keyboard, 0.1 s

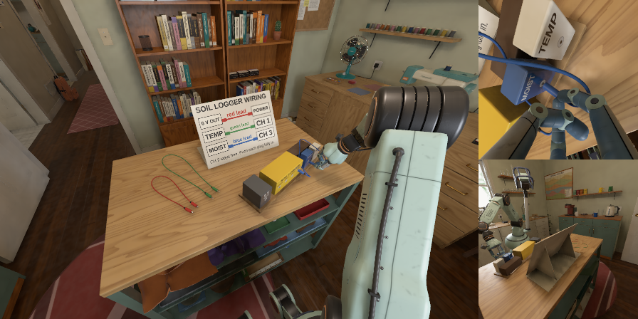R 352 551 594, -31 88 37, 54 48 -69, 13, tips 0 28 103, 6 4 144, -7 4 144. Base. Camera 1413, 0 66 75, 100 0 0

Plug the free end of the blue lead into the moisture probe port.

> a1 w1 x13
